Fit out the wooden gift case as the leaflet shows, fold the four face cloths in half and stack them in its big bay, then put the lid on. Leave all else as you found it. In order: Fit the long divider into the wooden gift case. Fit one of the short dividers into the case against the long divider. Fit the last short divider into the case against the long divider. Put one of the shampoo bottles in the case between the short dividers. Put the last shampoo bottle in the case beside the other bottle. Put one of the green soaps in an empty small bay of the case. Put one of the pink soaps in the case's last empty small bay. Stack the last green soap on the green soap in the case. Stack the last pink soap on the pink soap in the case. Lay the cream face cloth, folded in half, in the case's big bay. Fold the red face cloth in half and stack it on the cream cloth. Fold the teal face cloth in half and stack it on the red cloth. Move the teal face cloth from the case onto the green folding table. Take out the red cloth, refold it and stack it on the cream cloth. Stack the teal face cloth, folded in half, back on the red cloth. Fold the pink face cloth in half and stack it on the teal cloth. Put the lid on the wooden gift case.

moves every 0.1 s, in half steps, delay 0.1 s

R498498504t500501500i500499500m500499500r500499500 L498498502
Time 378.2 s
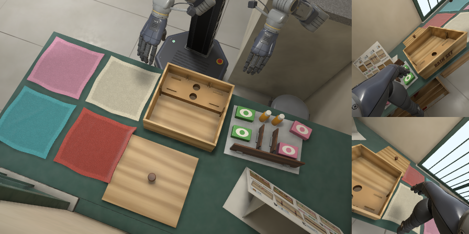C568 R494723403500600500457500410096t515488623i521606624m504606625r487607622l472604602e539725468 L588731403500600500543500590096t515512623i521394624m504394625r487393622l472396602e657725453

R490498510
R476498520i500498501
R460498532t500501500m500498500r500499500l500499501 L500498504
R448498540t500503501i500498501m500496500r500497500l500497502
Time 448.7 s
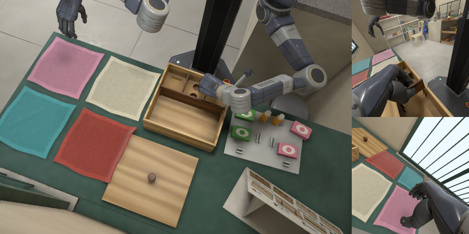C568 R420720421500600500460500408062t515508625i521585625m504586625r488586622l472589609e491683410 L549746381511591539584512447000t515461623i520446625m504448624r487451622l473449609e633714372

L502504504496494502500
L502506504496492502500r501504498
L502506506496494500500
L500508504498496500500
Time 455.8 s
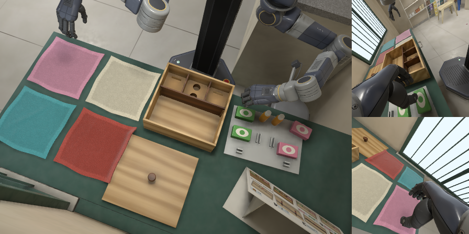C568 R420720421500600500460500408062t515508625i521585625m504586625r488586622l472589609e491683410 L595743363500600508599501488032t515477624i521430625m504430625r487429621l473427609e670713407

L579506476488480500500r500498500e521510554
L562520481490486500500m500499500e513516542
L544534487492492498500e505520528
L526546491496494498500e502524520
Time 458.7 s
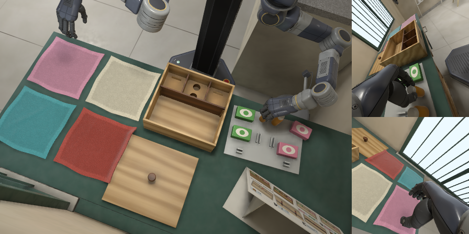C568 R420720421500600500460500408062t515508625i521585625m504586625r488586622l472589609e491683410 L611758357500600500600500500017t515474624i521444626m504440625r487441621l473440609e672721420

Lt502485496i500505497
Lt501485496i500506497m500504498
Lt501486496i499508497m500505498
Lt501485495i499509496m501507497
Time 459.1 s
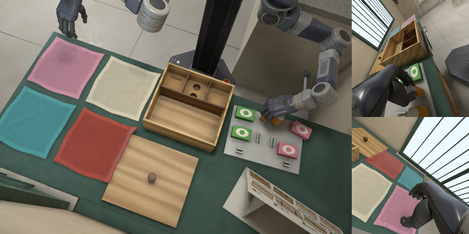C568 R420720421500600500460500408062t515508625i521585625m504586625r488586622l472589609e491683410 L611758357500600500600500500012t515469624i522444625m504439625r487447621l473445609e672721420

hold
Lt501483495i499510496m501509497r500501500l500501500
hold
L500492502t501482495i499511497
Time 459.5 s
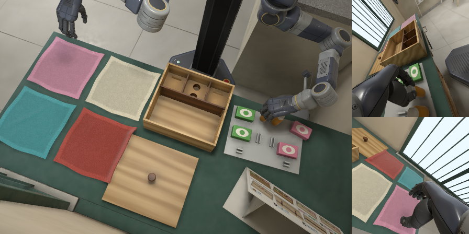C568 R420720421500600500460500408062t515508625i521585625m504586625r488586622l472589609e491683410 L611758357500600500600500500011t515469624i521445625m504439626r487448621l473446609e672721420

L500480502t501482494i499511496m500509496
L498468502
L498458502t501481494
L500450502e506472494
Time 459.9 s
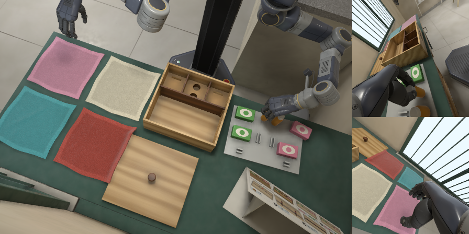C568 R420720421500600500460500408062t515508625i521585625m504586625r488586622l472589609e491683410 L611754357500600500600500500011t515468624i521445625m503440626r487448621l473446609e673719419

L500442504t502480493m501510495e504464488
L498436504i499511496e502466486
L496432504i499511495e500468484
L490436506500502500500t501479492i499512495e500464484
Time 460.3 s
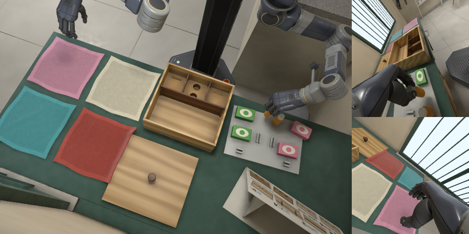C568 R420720421500600500460500408062t515508625i521585625m504586625r488586622l472589609e491683410 L611741357500600500600500500011t516468624i521445625m503440626r487448621l473446609e674712417

L480444512500504500500e498470484
L466456517500504500500e496476482
L452472523500506500500t501479492m501511495e494482480
L439486531500508500500t501478492e492488478
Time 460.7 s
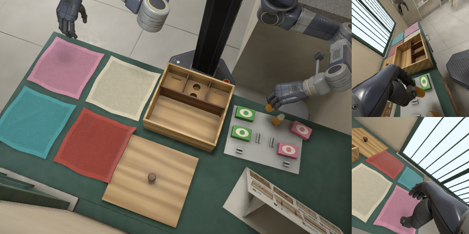C568 R420720421500600500460500408062t515508625i521585625m504586625r488586622l472589609e491683410 L605730360500600500600500497010t515468624i521446625m503440626r487448621l473446609e673706413

L431494533500510500500e491492474
L425500536500512500500e485496464
L425500536500512500500e483492462
L425500534500510502500e481490462
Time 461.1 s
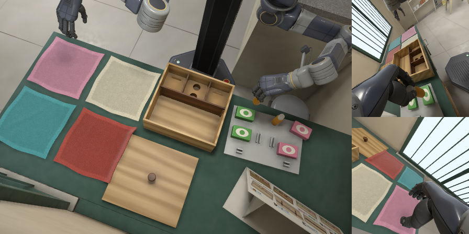C568 R420720421500600500460500408062t515508625i521585625m504586625r488586622l472589609e491683410 L590729367500600500599500489010t515468624i521446625m503440626r487448621l473446609e670704406

L427500535500510502500
L427500537500510500500
L425500536498510500500e467486447
L425500534498510502500e465482451
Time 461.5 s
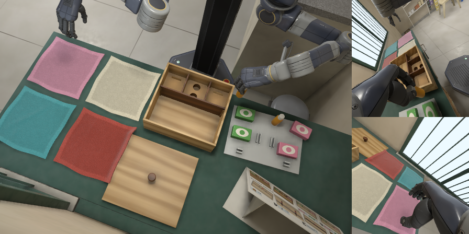C568 R420720421500600500460500408062t515508625i521585625m504586625r488586622l472589609e491682410 L574729374500600500598500482010t515468624i521446625m503440626r487448621l473446609e664701396

L427500535500510502500e459484449
L427500535500510500500e455482447
L429500535500510500500e447482447
L431500533500510502500e449484453
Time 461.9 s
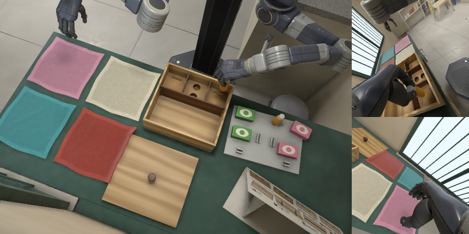C568 R420720421500600500460500408062t515508625i521585625m504586625r488586622l472589609e491683410 L558730381500600500597500474010t515468624i521446625m503440626r487448621l473446609e654697385

L435500531500510502500
L443504529
L451508525500504500500m502512494
L462510521
